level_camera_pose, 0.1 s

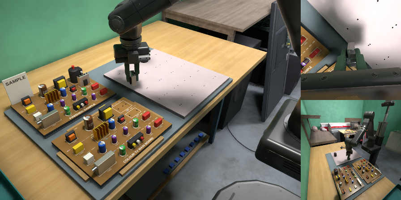R -58 451 728, 0 100 0, 97 0 23, 19. Camera 1291, 1 60 80, 100 -1 0
R486613432500600500597500523019

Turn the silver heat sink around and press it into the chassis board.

R486613426500600500581500559000
